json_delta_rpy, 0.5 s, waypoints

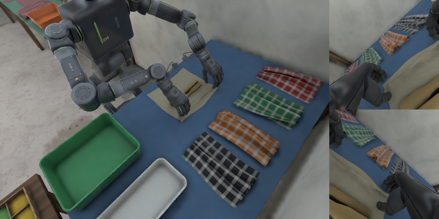R 557 -32 40, 7 0 -100, 100 0 7, 37, tips 14 19 125, 22 73 127, 4 69 125, -12 70 122, -28 73 110. L 575 190 40, 8 -1 -100, -99 14 -8, 38, tips 14 -19 124, 23 -75 126, 4 -69 126, -13 -72 122, -28 -74 110. Base. Camera 918 -437 740, -48 39 -79, 74 66 -12

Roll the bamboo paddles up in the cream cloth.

{"right": {"position": {"x": 1.2, "y": 0.2, "z": -2.6}, "rotation": {"roll": 0.0, "pitch": 1.4, "yaw": 0.0}, "grip": 0.45, "thumb": {"thumb_x": 1.0, "thumb_y": -1.8, "thumb_z": -0.3}, "index": {"index_x": -0.4, "index_y": 3.8, "index_z": -0.3}, "middle": {"middle_x": -0.2, "middle_y": 5.6, "middle_z": 0.0}, "ring": {"ring_x": -0.1, "ring_y": 5.0, "ring_z": -0.3}, "little": {"little_x": 0.9, "little_y": 5.7, "little_z": -0.9}}, "left": {"position": {"x": -0.3, "y": -1.3, "z": -2.4}, "rotation": {"roll": -0.1, "pitch": 1.7, "yaw": 0.0}, "grip": 0.45, "thumb": {"thumb_x": 0.6, "thumb_y": 1.1, "thumb_z": 0.8}, "index": {"index_x": -1.1, "index_y": -1.4, "index_z": -0.4}, "middle": {"middle_x": 0.0, "middle_y": -6.3, "middle_z": -0.1}, "ring": {"ring_x": 0.0, "ring_y": -4.5, "ring_z": 0.0}, "little": {"little_x": 0.6, "little_y": -2.6, "little_z": -0.5}}, "base": {"forward": 0.1, "left": 0.1, "turn_left": 0.0}}
